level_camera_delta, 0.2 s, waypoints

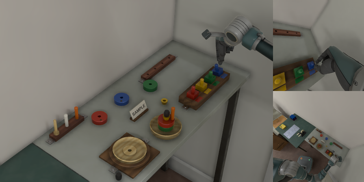R 328 983 1400, 1 100 1, -8 -1 100, 0, tips 15 35 125, 16 55 126, 6 44 74, -10 40 66, -21 39 60. Base. Camera 1077, 1 63 78, 100 -2 0

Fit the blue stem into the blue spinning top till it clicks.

R500501500500500500500t500506499i501495499m500500499r500500499l500501499 B500499500
